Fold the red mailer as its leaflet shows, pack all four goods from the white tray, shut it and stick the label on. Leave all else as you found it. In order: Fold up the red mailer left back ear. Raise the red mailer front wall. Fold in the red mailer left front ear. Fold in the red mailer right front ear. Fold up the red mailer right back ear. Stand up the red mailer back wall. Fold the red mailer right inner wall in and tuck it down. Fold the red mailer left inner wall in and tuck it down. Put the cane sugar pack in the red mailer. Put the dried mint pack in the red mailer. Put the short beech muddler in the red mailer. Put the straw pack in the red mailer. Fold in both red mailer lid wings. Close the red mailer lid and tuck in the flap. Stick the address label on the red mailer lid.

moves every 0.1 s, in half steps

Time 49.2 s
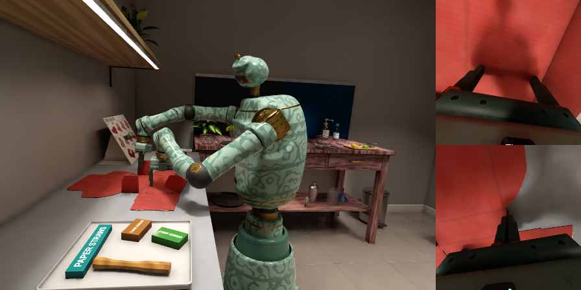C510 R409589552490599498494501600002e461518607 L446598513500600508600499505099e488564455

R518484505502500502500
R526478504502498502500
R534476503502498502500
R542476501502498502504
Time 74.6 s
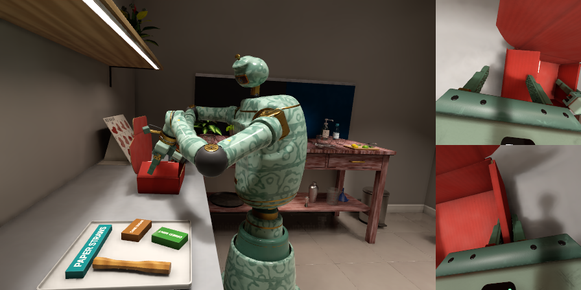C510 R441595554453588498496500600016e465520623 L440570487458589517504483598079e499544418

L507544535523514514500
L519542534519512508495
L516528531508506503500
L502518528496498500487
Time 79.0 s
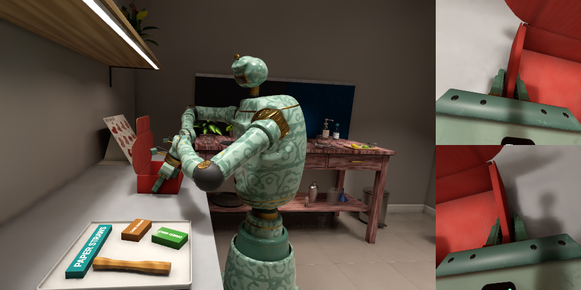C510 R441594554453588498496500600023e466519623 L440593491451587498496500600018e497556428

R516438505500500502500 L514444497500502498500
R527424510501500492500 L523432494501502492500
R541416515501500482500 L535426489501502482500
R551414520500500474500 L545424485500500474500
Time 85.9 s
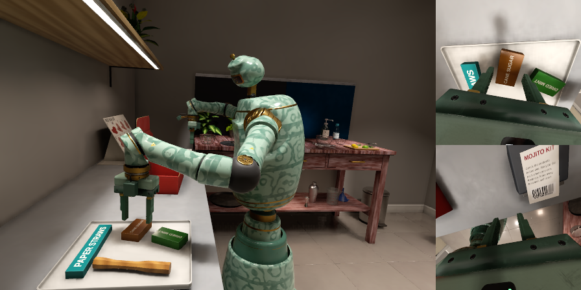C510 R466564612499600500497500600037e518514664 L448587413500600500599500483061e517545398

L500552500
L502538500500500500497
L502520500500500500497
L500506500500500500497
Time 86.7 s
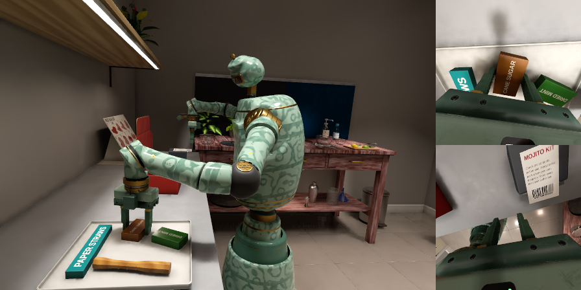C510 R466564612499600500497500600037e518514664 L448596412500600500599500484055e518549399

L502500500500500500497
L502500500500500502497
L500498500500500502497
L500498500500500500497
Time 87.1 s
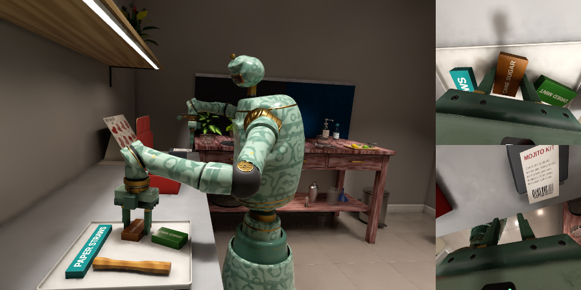C510 R466564612499600500497500600037e518514664 L448596412499600500599501484050e518549399

L500498500500500500497
hold
L502498500500500500497
L502500500500500500497
L502500500500500500497
L500498500500500500497
L500498500500500500497
L500498500500500500497
L502498500500500500497
L502498500500500500497
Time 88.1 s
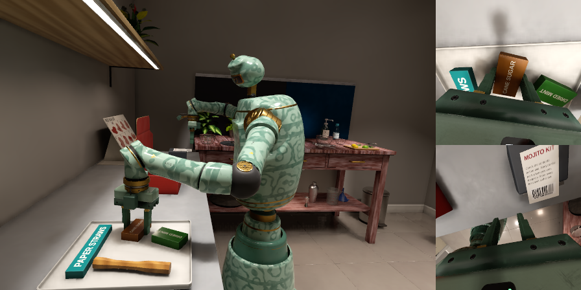C510 R466564612499600500497500600037e518514664 L448596413500600500599500484049e518549399

L502484500500500500497
L500458500500500500497
L500430500500500500497
L502408500500500500497
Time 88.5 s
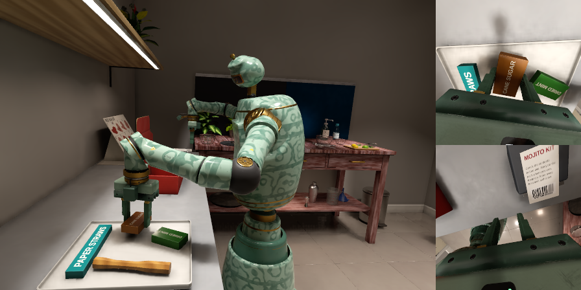C510 R466564612499600500497500600037e518514664 L448588413500600500599500484049e518545398

L505400518500498500497
L508408549500496500497
L514434583500492500497
L517470612500488498497
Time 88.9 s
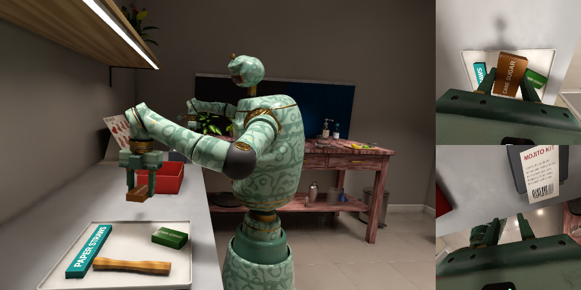C510 R466564612499600500497500600037e518514664 L449570422499600500599501487049e514536397

L518496628500486498497
L520504632500486500497e446510530
L520504632502488500497
L516504634502488498497
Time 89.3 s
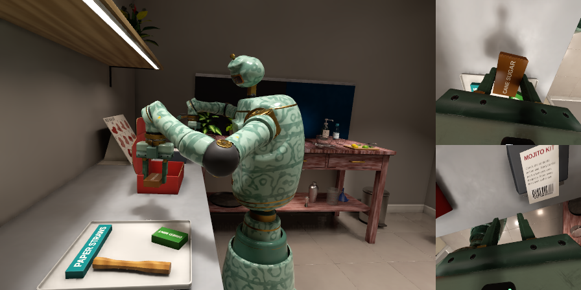C510 R466564612499600500497500600037e518514664 L452570449499600499600501497049e502537402

L512504633502490498497
L508504633502494500500e420504570
L504504631502496500500e422506580
L500504626502498500497e427506585
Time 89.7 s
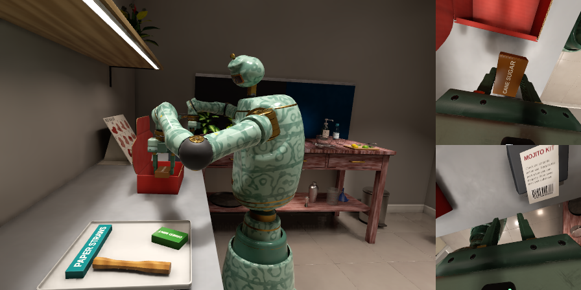C510 R466564612499600500497500600037e518513664 L453571473500600499600500502049e486537416

L497504612
L497502588
L499500558502500500497
L500500528
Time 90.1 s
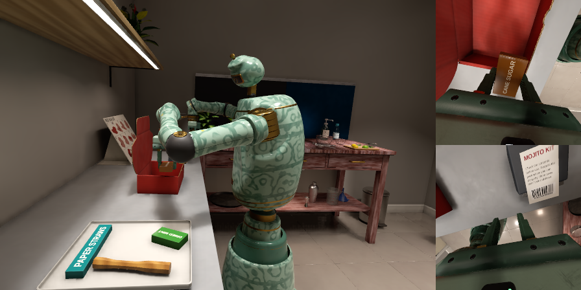C510 R466564612499600500497500600037e518513664 L452571494500600499600500503049e475536430

hold
L502500500500500500497
L502498500500500500497
L500498500500500500497
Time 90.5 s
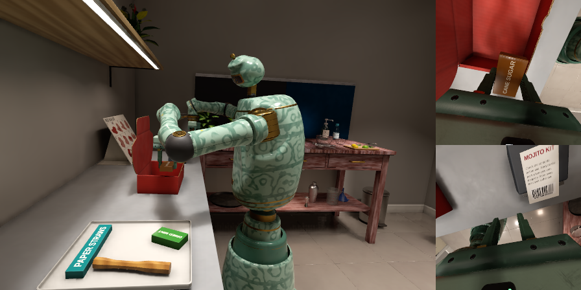C510 R466564612499600500497500600037e518513664 L452572496500600500600500503049e475536431

L500498500502500500497
L502498498502500500497
L502500498500500500497
L502500500500500500497
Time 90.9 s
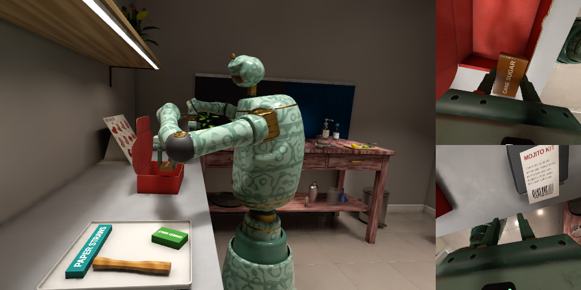C510 R466564612499600500497500600037e518513664 L452572496500600500600500503049e475536431

L500498506500500500497
L498498526500500500497
L498498554e476502548
L496498582e468502574
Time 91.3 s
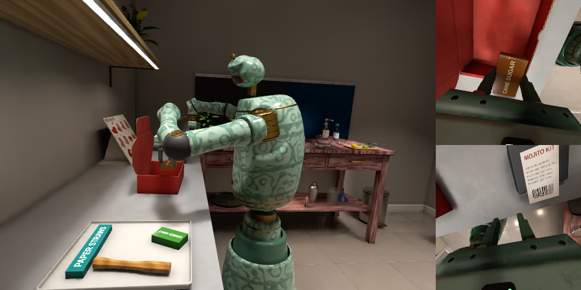C510 R466564612499600500497500600037e518514664 L452572502500600500600500503049e472536436

L494498600500498502500e467498590
L494498608e472496600
L493502610e480500603
L494524600502500500500e491520596
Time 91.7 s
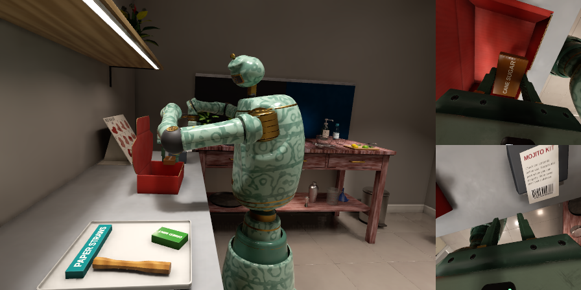C510 R466564612499600500497500600037e518513664 L450572527500600499600500504049e466535456

L493548584e504542583
L496570552e516562551
L498580520502500502497e523570520
L502578502502500502497e524568504
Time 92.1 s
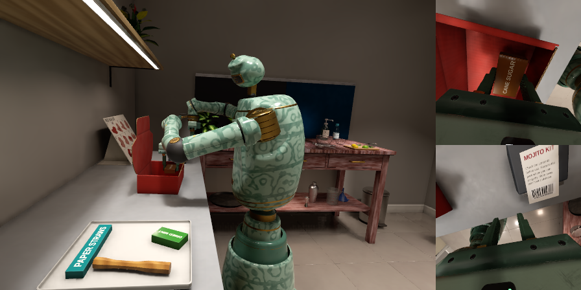C510 R466564612499600499497500600037e518513664 L449586536501600500600500504049e468546468

L500564498502500500497
L500546500502500500497
L500532500
L502516500
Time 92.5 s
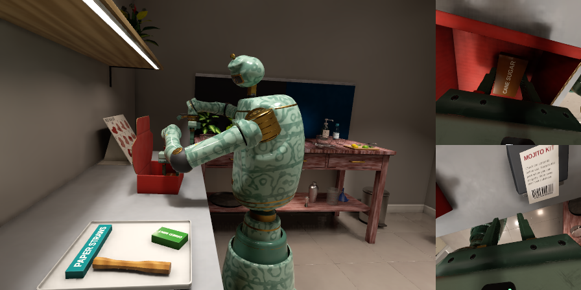C510 R466564612499600499497500600037e518513664 L449597536500600501600500504049e472555469

hold
hold
L502502498498500500511
hold
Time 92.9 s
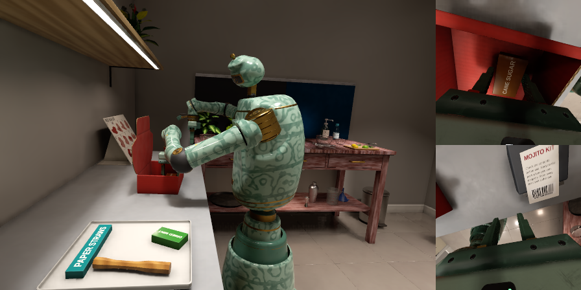C510 R466564612499600499497500600037e518513664 L449597536500600500600500504060e472556469

L500500500
L500498500
L500482500
L502454498
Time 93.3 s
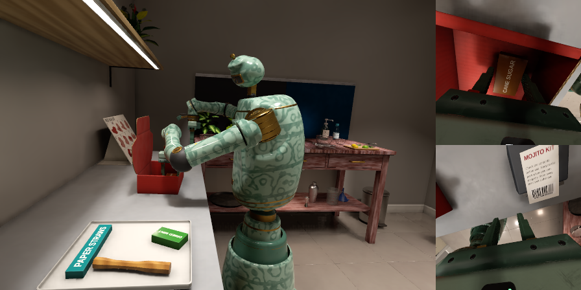C510 R466564612499600500497500600037e518513664 L449595536500600500600500504060e472555469

L500424498
L500400498e472426496
L502400474e478426474
L505422430e487440431
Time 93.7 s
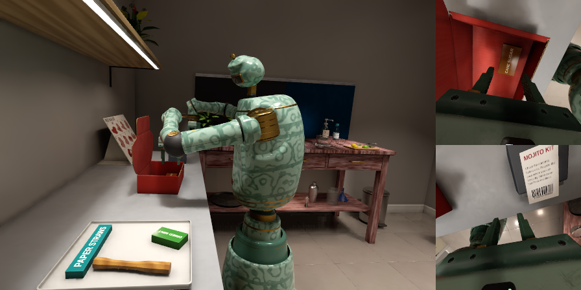C510 R466564612499600499497501600037e518513664 L449575532500600500600500504060e466540466

L507452390e502462394
L508480368e518486377
L507494360e534500370
L509500358e548506373
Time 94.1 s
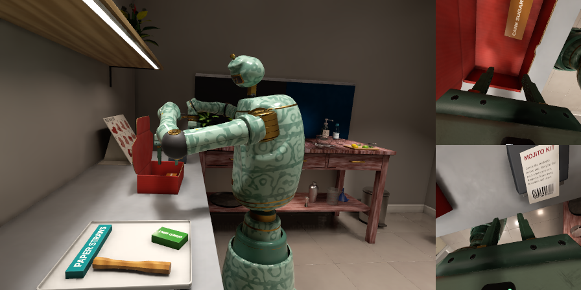C510 R466564612499600499497501600037e518514664 L450571508500600501600500504060e470536442

L509500356e560504378
L509500356498498500500e569504385
L513500359498492500500e581500390
L519500359498484502500e592496397
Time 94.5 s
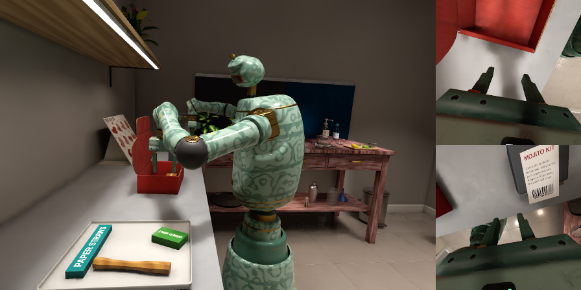C510 R466564612499600499497501600037e518514664 L453570475499600501600501508060e485537417

L527498360498472504500e604490402
L537498360498458506500e615482409
L545496363498446506500
L551496366497436508500
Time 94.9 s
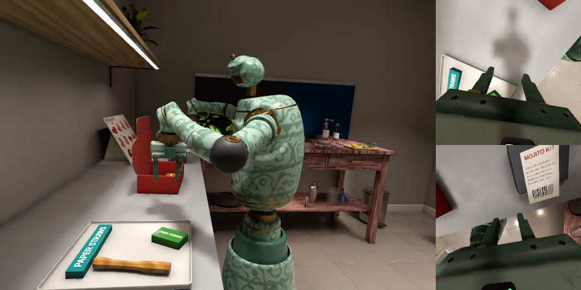C510 R466564612499600499497501600037e518514664 L462570446494600499592506539060e509533398

L556496368497432510503
L558496368497430510500
L554494372497432510500
L550494379497436510500
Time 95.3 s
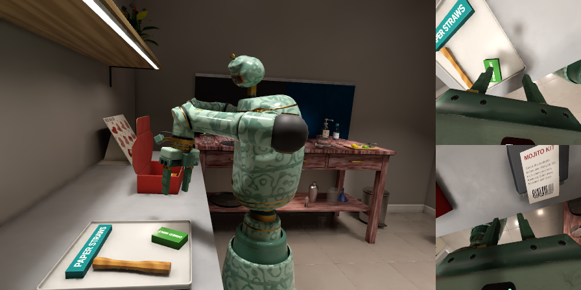C510 R466564612499600499497501600037e518514664 L474569419488599493560513579063e541517390

L544494397497444508500
L534494422498458506500
L522496452500474504500
L510498477500488502500
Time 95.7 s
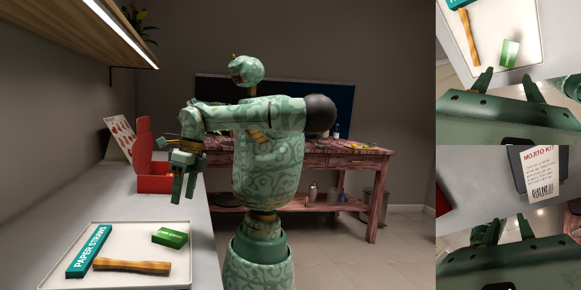C510 R466564612499600499497501600037e518514664 L480568405487598489537516591063e556506392

hold
hold
L500500502
hold
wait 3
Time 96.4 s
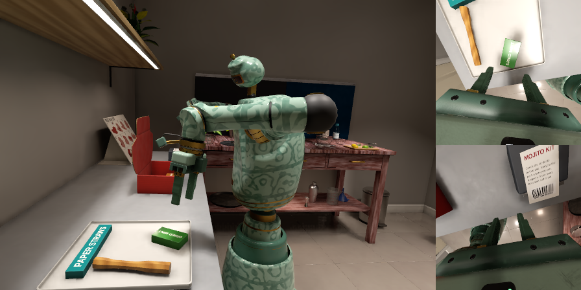C510 R466564612499600500497500600037e518514664 L480568404487598488536516592063e557506392

L492520499504500494500
L480542498509500491500
L470558498511500487500
L470566498513502485500
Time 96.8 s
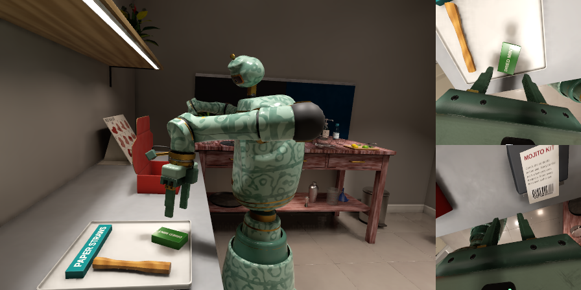C510 R466564612499600500497500600037e518514664 L475577404495600495537507593063e550511391

L476570498511502487500
L484568499507500492500
L492558499
L498548500500500500500
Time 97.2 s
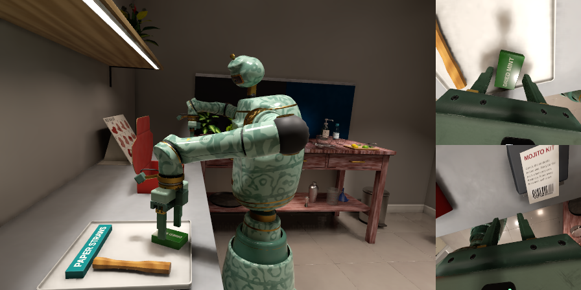C510 R466564612499600500497500600037e518514664 L472590404500600500538500593063e541518390

L500536500
L500528502500500500497
L502516500
L502504500500500500497
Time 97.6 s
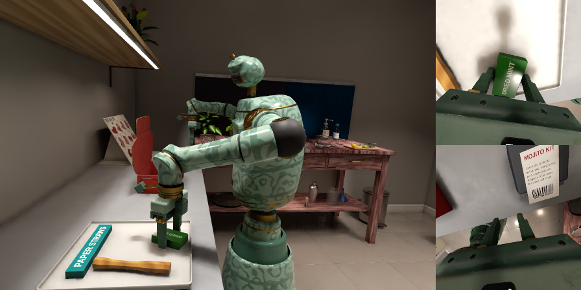C510 R466564612499600500497500600037e518514664 L473596404500600500538500593057e540520390

hold
L500498500500500500497
hold
L500498500500500500497
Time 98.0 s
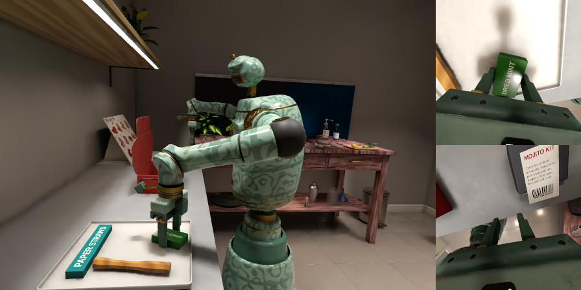C510 R466564612499600500497500600037e518514664 L472596404500600500538500593054e540520390

hold
L502500500500500500497
L502500500
L502500500500500500497
hold
L500500500500500500497
L500500500500500500497
